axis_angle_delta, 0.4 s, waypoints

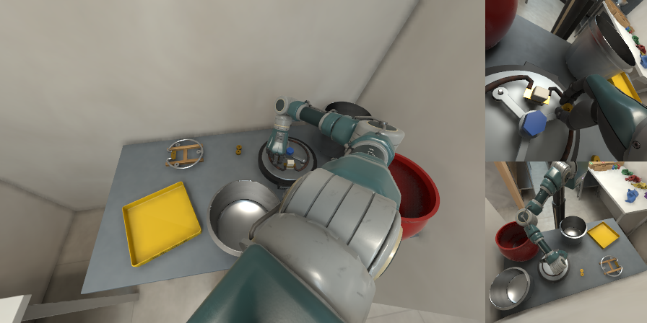R 281 -490 96, 0 0 -100, -44 90 0, 9, tips 24 38 122, 23 60 123, 6 65 124, -10 42 56, -22 42 51. Base. Head -48 56. Camera 96 -62 734, 38 -41 -83, -74 -67 0

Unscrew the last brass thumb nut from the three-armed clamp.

position: 0.6 0.3 0.2; rotation: 0.01 0.00 1.00 32.7; gripper: 0.0; thumb: -0.6 1.5 -0.6; index: -0.1 -0.7 -0.2; middle: 0.0 -0.8 -0.2; ring: 0.0 0.1 0.0; little: 0.1 -0.1 0.1
base: 0.0 0.0 0.0
head: 0.1 0.0
